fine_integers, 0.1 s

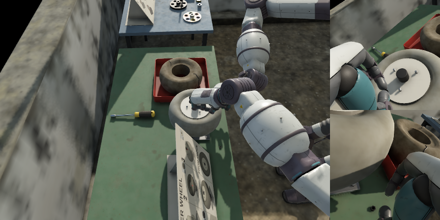R 636 -96 42, 8 10 -99, 77 -64 0, 11, tips 24 35 134, 26 80 136, 9 55 93. L 737 75 229, -7 -12 -99, -93 37 2, 0, tips 25 -46 134, 28 -70 136, 9 -56 79. Base. Camera 836 691 1043, 6 -60 -80, -100 -3 -4
63572,-9572,4210,-27825,-13143,-1850,1133,2440,3545,13354,2612,7981,13552,867,5456,9309,73709,7494,22941,16956,-24941,995,0,2459,-4562,13371,2756,-6953,13605,873,-5629,7905,0,0,0

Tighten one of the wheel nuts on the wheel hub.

63468,-9574,3524,-27794,-13175,-1888,952,2439,3403,13302,2686,7576,13445,867,5458,9207,77600,4193,22517,15947,-25577,1120,0,2552,-5409,12943,2864,-6124,13139,875,-5632,7896,-4,-3,1
